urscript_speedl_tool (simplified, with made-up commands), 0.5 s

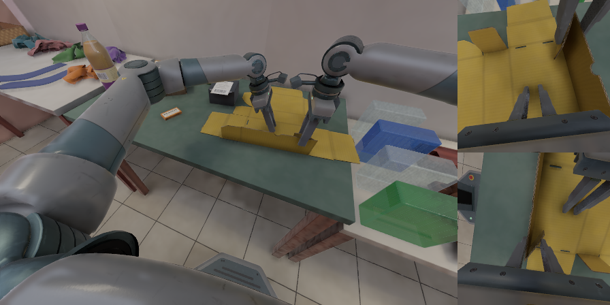R 258 394 405, 0 100 0, 27 0 96, 36. L 185 446 528, 41 90 -12, -30 1 -96, 24. Base. Head 17 49. Camera 465, 0 76 65, 100 0 0

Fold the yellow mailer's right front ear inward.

right: speedl(in_tool([-0.131, 0.063, -0.086, 0.05, 0.15, 0.85]), a=5)
right: rq_move(147)
left: speedl(in_tool([0.000, 0.000, 0.000, 0.00, 0.00, 0.00]), a=5)
left: rq_move(205)
set_base([0.000, 0.000, 0.000])
set_head([0.00, 0.00])
